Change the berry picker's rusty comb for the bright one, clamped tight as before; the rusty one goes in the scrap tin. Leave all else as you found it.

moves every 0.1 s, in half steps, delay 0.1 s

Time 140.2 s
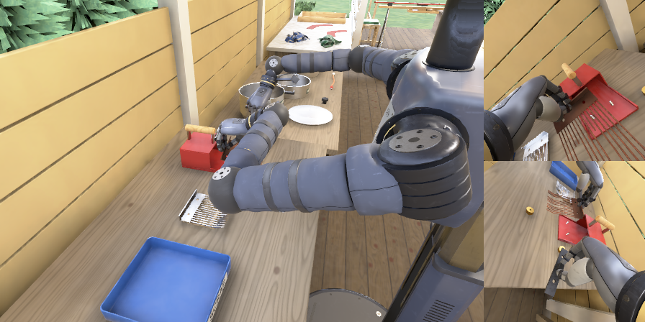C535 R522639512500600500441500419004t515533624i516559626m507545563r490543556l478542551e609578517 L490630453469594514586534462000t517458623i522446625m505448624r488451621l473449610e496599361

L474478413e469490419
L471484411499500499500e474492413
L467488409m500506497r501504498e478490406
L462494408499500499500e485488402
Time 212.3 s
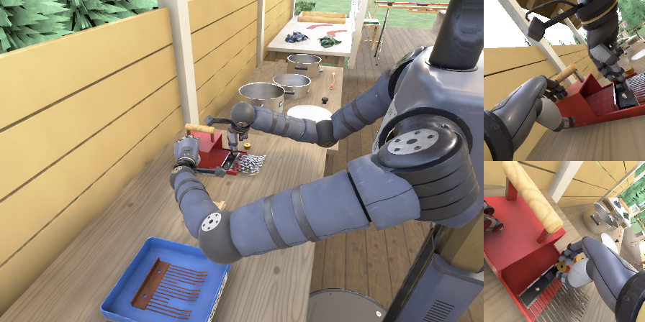C535 R496648480499600503485497599019t514529624i523563625m506563625r490543556l478542551e574628472 L464642462495569572504572431048t515485624i521422625m504422625r487421622l472419610e495607341

Rt501504499i500499499m500498499
R496502504499496499500t500500499i500500499m500499500r500499500
R496498504499474499500t500499500i500501500m500501500
R496496504500440500500t500498500i500503500m500503500
R497498503500414500500t500497500i500504500m500505500
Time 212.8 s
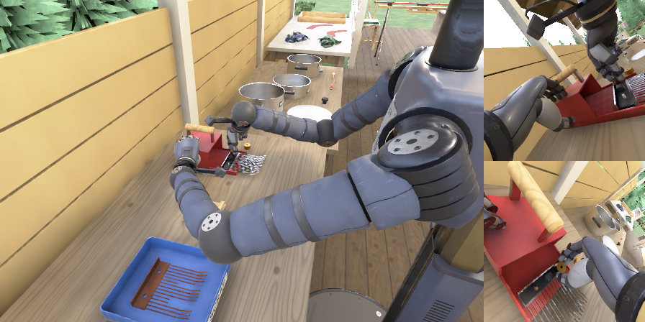C535 R495647480499600502471498596021t514527624i524564625m506563625r490542556l478542551e578628476 L464642462495569572504572431048t515485624i521422625m504422625r487421622l472419610e495607341

R499500501500400500500t500495500i500505500m500507500r500499502l500499502e574482574
R499500501499392499500t501496500i500504500r500499504l500499503
R497502503499390499500t501498500l501498506 Li499501501
R497502503499392501500i500502500r500499506l501499504 Lm501519496
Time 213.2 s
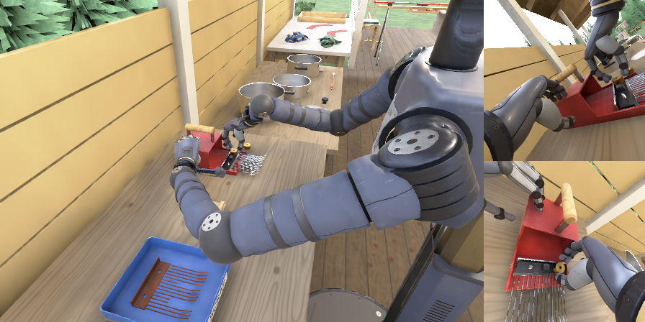C535 R496647480498600502413498549032t514523624i524569625m506570625r490541559l478541553e593622492 L464642462495569572504572431048t515485624i521422625m504422625r487421622l472419610e495607341

R497502503499394501500l500500503
R496502504497396500500r500500504l500500502 Li500501500
R496502504497398500500r500500502e486440542
R496502504497402500500r500500502e467438535
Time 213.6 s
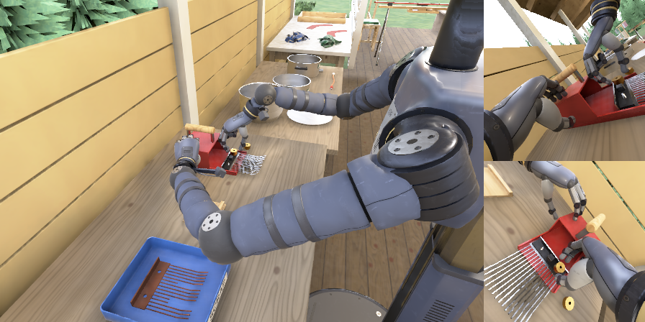C535 R496647479498600500404498471033t515523624i524571625m506571625r490540564l478540558e595611502 L464642462495569572504572431048t515485624i520422626m504422625r487421622l472419610e495607341

R495502506497402500500l500500501
R495502506497400500500
R494504503499396499500 Li501501499
R494502503500398500500l501499501
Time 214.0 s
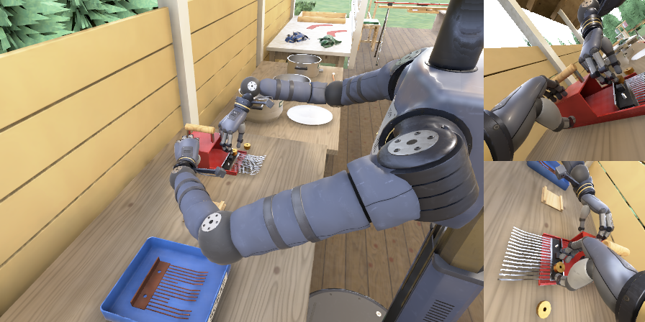C535 R496647480499600498450498413033t515523624i524571625m506571625r490540566l478540559e580604501 L464642462495569572504572431048t515485624i521422626m504422625r487421622l472419610e495607341

R496502502500420500500
R496502502499446499500
R497502503499472499500
hold
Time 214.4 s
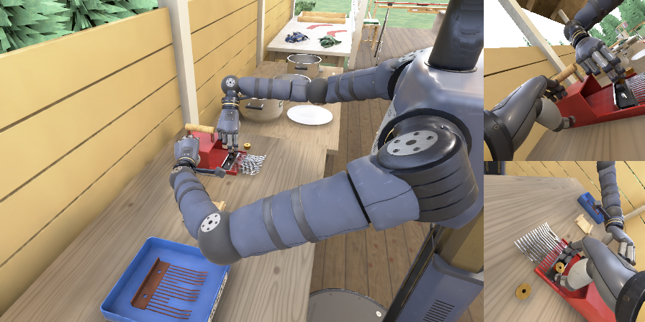C535 R496646480500600497501497400033t515523624i524571625m506571625r490540566l479539560e568599495 L464642462495569572504572431048t515485624i521422625m504422625r487421622l472419610e495607341

hold
R497506503m500499500
R496512502501502499500t500505500i500497500m500495500 Li499501501
R494516503501504499500
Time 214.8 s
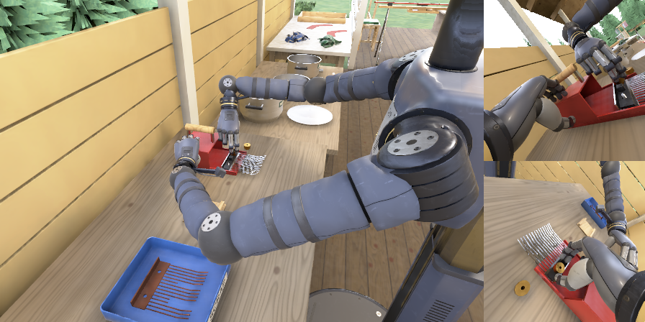C535 R496647480500600497502497400031t515524624i524570625m506569625r490540566l479539560e568600495 L464642462495569572504572431048t515485624i521422625m504422625r487421622l472419610e495607341

R494512503500504500500i500497500m500495500
R496506502500504500500t500504500i500497500m500496500 Li500501500
R497504503500504500500i500497500m500497500
R497504503500506500500t500499500i500496500
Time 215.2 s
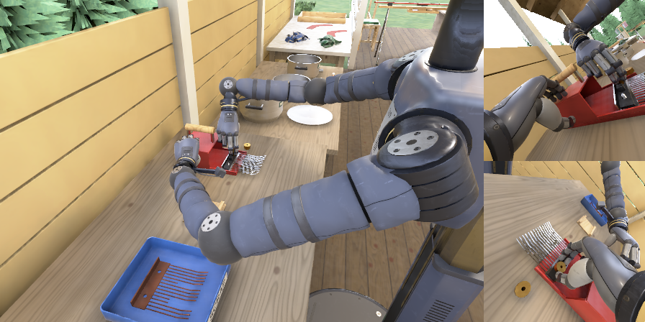C535 R496648480500600498499498400022t515528624i524566625m506564625r490540566l479539560e568600495 L464642462495569572504572431048t515485624i521422626m504422625r487421622l472419610e495607341

Rt501500500i500499501
R497504503500510500500t501505499i500501500m500497499l500500499
R496504502500540500500t501510498i499499499m500495498r500500497l500500498e540510521 Li500501499
R497504503499570499500t500506498i500499499m500497498l501500497
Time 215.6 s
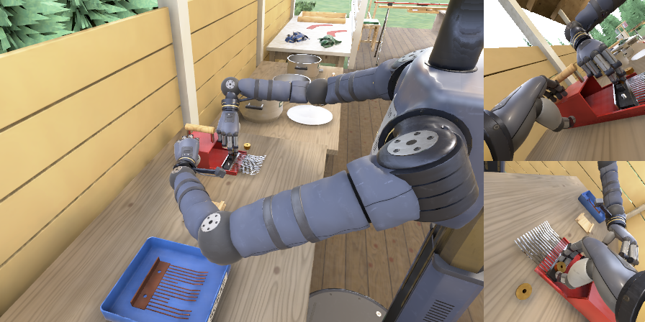C535 R495648480500600498483498401020t515529624i523565625m506563625r490540565l479539559e573602498 L464642462495569572504572431048t515485624i521422626m504421625r487421622l472419610e495607341

R499504504499590499500t500506499m500498499r500500497
R499502501500602500500t502506498m500497499r500500497l501501497
R499502499499606501500t503507498i499497499r500500497e586524516
R497502497499604501500t504508498i499496499m500495498r500500497l500500498e565550489
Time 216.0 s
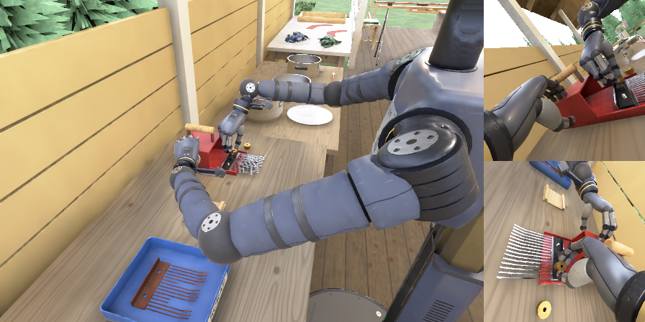C535 R496649480499600499422499438018t513530623i524565625m506563625r490540561l479540555e591607503 L464642462495569572504572431048t515485624i521422625m504422625r487421622l472419610e495607341

R496502499499602501500t504509498r500500497l500500498e541572462
R496502499500602500500l500500498 Li500501501
R496502499500604500500r500501498l500501498e500552453
R496502499501606501500r500501498l500501498
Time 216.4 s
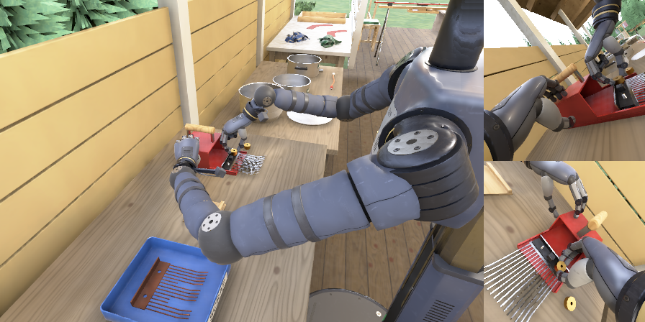C535 R496649480498600500401498510018t514530624i523564625m506562624r490540558l479540553e597620495 L464642462495569572504572431048t515485624i521422626m504422625r487421622l472419610e495607341

R493502499500608500500
R493502499500610500500
R492502500501610499500t504510498i499496499r499501499l500501499
R492502500501606499500
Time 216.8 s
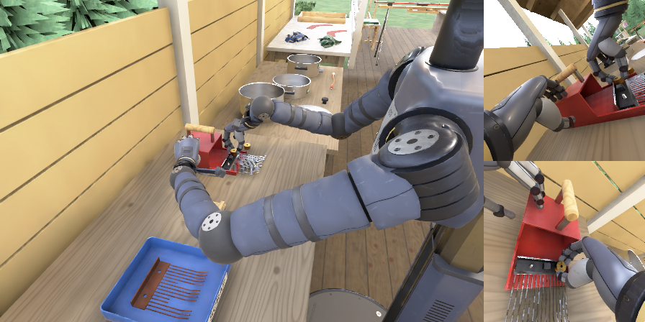C535 R496649480498600501440498580018t514530624i523564625m506562624r490541557l478541551e585629480 L464642462494569572504572431048t515485624i521422626m504422625r487421622l472419610e495607341

R493502499501588499500 Li501501499
R494502500501564499500m500496499r500502499e446490467
R493502502501536499500
Li500501500
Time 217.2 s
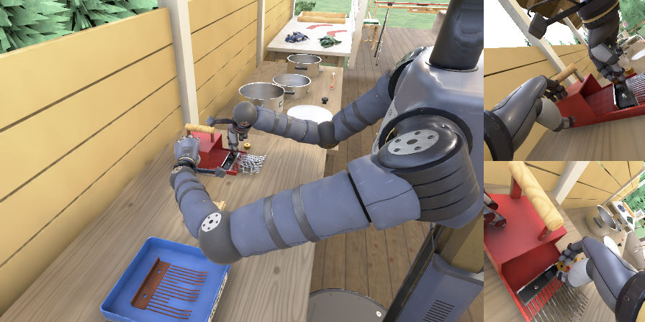C535 R496649480499600502485498599018t514530624i523564625m506562625r490543556l478542551e574628471 L464642462495569572504572431048t515485624i522422625m504422625r487421622l472419610e495607341

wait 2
Rt503506498i500498499m500497499
R493502502500498500500t500501500i500499500m500499500 Li499501500
R493500502500496500500t500499500i500501500m500501500
R493500502t500498500i500503500m500503500
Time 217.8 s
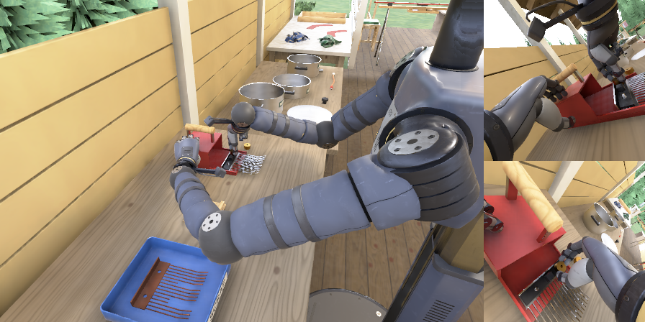C535 R496648480499600503484497599020t513529624i523565625m506563625r490543556l478542551e574628471 L464642462494569572504572431048t515485624i521422625m504421625r487421622l472419610e495607341

R493494502499500499500t501497500i500504500m500504500
R494486503t501494500i500507500m500508500r500499501l500499501
R499480504500494497500t501494500i500505500m500508500r500499502
R503480508501482499500r500498506l501498505
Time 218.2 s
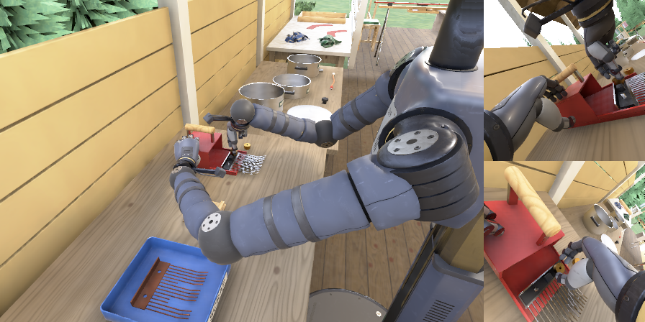C535 R496645480499600502482498598032t514523624i523571625m506570625r490542557l478541551e573627472 L464642462495569572504572431048t515485624i521422625m504421625r487421622l472419610e495607341

R505484515500468500500m500502500r500499504l501499504
R509492519499454499500i501500501r500499503l501498504e546496548 Li500501501
R511498521499442499500r500500502l500499504e559494557
R512500522500434500500l500500504e567490557
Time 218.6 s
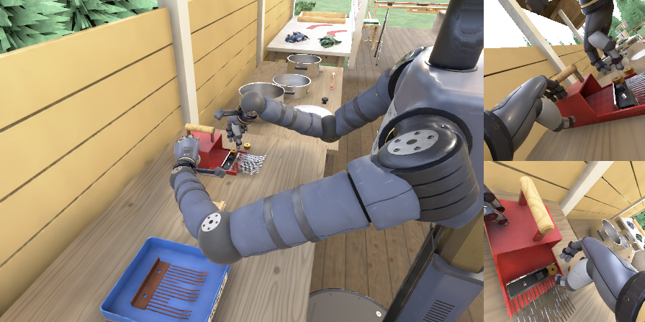C535 R498642483499600502451497587036t515522624i524572626m506572625r490541561l479539556e582626481 L464642462495569572504572431048t515485624i521422626m504421625r487421622l472419610e495607341

R514502524500432500500r500500502e573486557
R512504525497430500500r500500502
R511504524497428500500r500500502 Li500501499
R511502524500426500500r500500502
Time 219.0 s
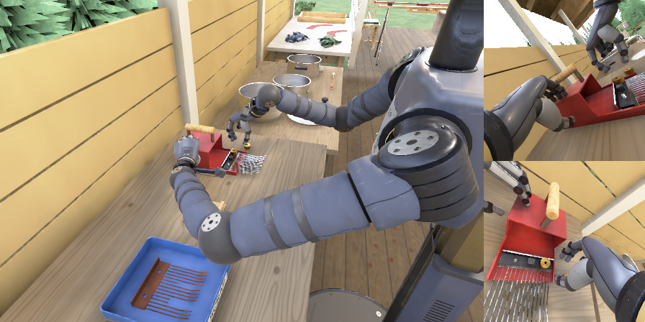C535 R501642487498600501413498549036t515522624i524572626m506572625r490541564l478539559e597622493 L464642462495569572504572431048t515485624i521422626m504421625r487421622l472419610e495607341

R514504524500426500500r500500502
R512504525497428500500
R511502526497430500500 Li501501500
R509502525499432501500
